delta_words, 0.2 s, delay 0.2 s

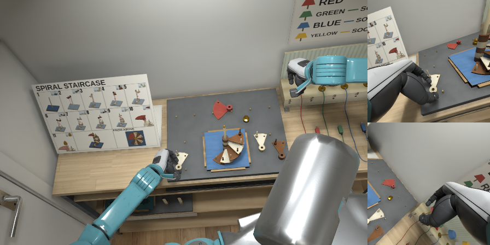R 213 872 599, 0 100 0, -24 0 97, 16, tips 15 25 124, 16 69 125, 6 44 74. L -183 1101 460, 40 91 9, 22 0 -98, 17, tips 15 -24 124, 15 -69 126, 6 -43 74. Base. Camera 1953, -12 86 49, 99 14 0

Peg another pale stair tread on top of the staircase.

R close 1t500500500i500500500m500500500 L down 17 tipaway 0 open 1t500500500i500500500m500500500 B500500500
